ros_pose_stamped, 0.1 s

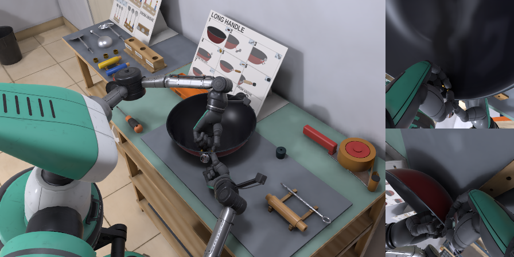R 485 219 84, -31 91 28, 14 33 -93, 0, tips 19 36 106, 19 55 109, 6 45 63, -10 43 56, -22 42 50. L 486 219 86, -11 -92 -37, 48 -38 79, 0, tips 17 -36 106, 19 -56 108, 6 -43 73, -10 -40 65, -21 -39 59. Base. Camera 424 -585 952, 1 73 -68, 99 -9 -8
right_pose: {position: {x: 0.4852, y: 0.2190, z: 0.0843}, orientation: {x: -0.577, y: -0.168, z: 0.033, w: 0.798}}
right_gripper: {position: 0.0000}
right_thumb: {thumb_x: 0.0190, thumb_y: 0.0363, thumb_z: 0.1064}
right_index: {index_x: 0.0190, index_y: 0.0549, index_z: 0.1086}
right_middle: {middle_x: 0.0063, middle_y: 0.0454, middle_z: 0.0630}
right_ring: {ring_x: -0.0103, ring_y: 0.0435, ring_z: 0.0557}
right_little: {little_x: -0.0222, little_y: 0.0423, little_z: 0.0505}
left_pose: {position: {x: 0.4857, y: 0.2194, z: 0.0857}, orientation: {x: 0.810, y: 0.175, z: -0.184, w: 0.528}}
left_gripper: {position: 0.0000}
left_thumb: {thumb_x: 0.0175, thumb_y: -0.0358, thumb_z: 0.1056}
left_index: {index_x: 0.0188, index_y: -0.0562, index_z: 0.1076}
left_middle: {middle_x: 0.0062, middle_y: -0.0433, middle_z: 0.0734}
left_ring: {ring_x: -0.0101, ring_y: -0.0400, ring_z: 0.0652}
left_little: {little_x: -0.0213, little_y: -0.0389, little_z: 0.0591}
base: {forward: 0.0000, left: 0.0000, turn_left: 0.000}

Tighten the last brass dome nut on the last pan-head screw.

right_pose: {position: {x: 0.4849, y: 0.2189, z: 0.0844}, orientation: {x: -0.578, y: -0.168, z: 0.033, w: 0.798}}
right_gripper: {position: 0.0002}
right_thumb: {thumb_x: 0.0201, thumb_y: 0.0450, thumb_z: 0.1007}
right_index: {index_x: 0.0200, index_y: 0.0476, index_z: 0.1044}
right_middle: {middle_x: 0.0063, middle_y: 0.0454, middle_z: 0.0629}
right_ring: {ring_x: -0.0104, ring_y: 0.0436, ring_z: 0.0555}
right_little: {little_x: -0.0217, little_y: 0.0423, little_z: 0.0504}
left_pose: {position: {x: 0.4855, y: 0.2194, z: 0.0860}, orientation: {x: 0.810, y: 0.175, z: -0.184, w: 0.528}}
left_thumb: {thumb_x: 0.0182, thumb_y: -0.0402, thumb_z: 0.1032}
left_index: {index_x: 0.0196, index_y: -0.0506, index_z: 0.1046}
left_middle: {middle_x: 0.0062, middle_y: -0.0433, middle_z: 0.0709}
left_ring: {ring_x: -0.0101, ring_y: -0.0400, ring_z: 0.0628}
left_little: {little_x: -0.0207, little_y: -0.0389, little_z: 0.0565}
base: {forward: 0.0000, left: -0.0001, turn_left: 0.000}
